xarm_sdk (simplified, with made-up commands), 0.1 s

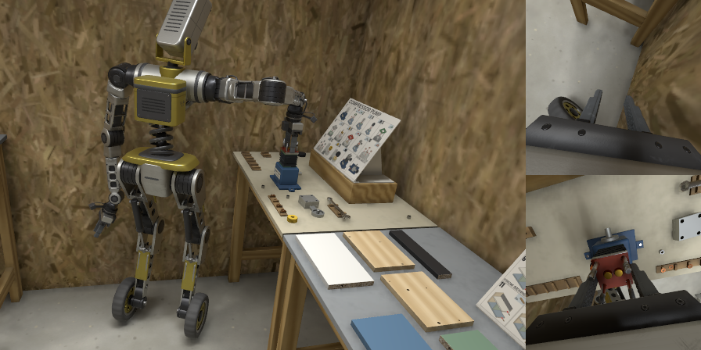R 131 -497 964, 0 0 -100, -89 -46 0, 59. L 19 360 421, -22 40 -89, 83 56 4, 40. Base. Camera -1457 -647 1448, 92 15 -36, 20 -97 11
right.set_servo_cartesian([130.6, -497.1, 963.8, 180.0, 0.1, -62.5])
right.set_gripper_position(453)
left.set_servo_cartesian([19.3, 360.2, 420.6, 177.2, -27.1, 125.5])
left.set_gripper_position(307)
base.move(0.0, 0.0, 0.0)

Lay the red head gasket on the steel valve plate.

right.set_servo_cartesian([130.7, -497.0, 963.5, 180.0, 0.1, -62.6])
right.set_gripper_position(584)
left.set_servo_cartesian([19.3, 360.1, 420.6, 177.2, -27.1, 125.5])
